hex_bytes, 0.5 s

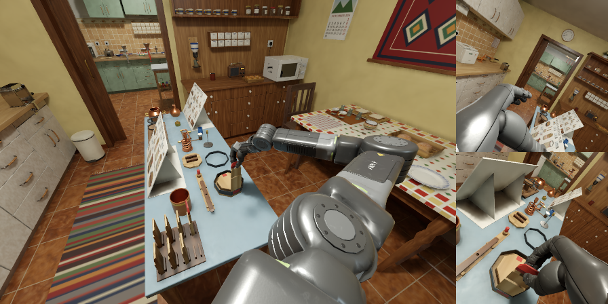R 36 491 562, -13 99 -2, -51 -4 86, 3, tips 16 37 124, 24 55 126, 6 55 126, -10 43 56, -22 42 51. L -420 162 195, 37 28 89, 86 26 -44, 96, tips 15 12 123, 21 -106 124, 4 -106 125, -13 -107 122, -28 -104 102. Base. Head -55 37. Camera 689, 0 60 80, 100 0 0

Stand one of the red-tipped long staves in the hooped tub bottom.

7E17F2905800800800FFF800800800800800800800800800800800800800800800800800800800800800000800800800800800800800800800800800800800800800800800800800800
